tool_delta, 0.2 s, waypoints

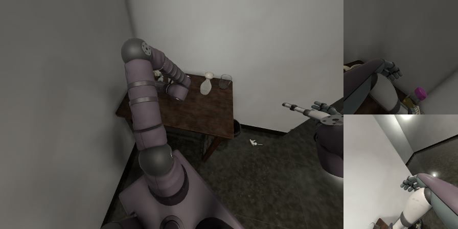R 487 401 314, -10 38 92, 99 10 7, 114, tips 15 -24 137, 21 109 141, 4 109 141, -13 110 136, -28 111 118. L -123 591 704, -29 21 93, 96 5 29, 88, tips 15 9 140, 21 -93 141, 4 -94 140, -12 -94 136, -27 -97 121. Camera 1431, 0 83 56, 100 0 0

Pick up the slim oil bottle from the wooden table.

R500500499500500500500 L461503571500500500478t500489500i500511500m500511500r500512500l500510500
